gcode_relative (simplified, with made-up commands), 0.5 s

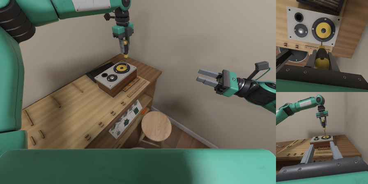R 448 -284 268, 50 87 0, 87 -50 0, 48. L 677 72 278, 0 1 -100, 79 -61 -1, 33. Base. Head 0 50. Camera 130 -2 538, 63 0 -77, 0 -100 0

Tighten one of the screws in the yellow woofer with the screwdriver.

T2 G91 G1 X-2.6 Y0.0 Z-0.1 A0.0 B-0.3 C-59.9 S0.0
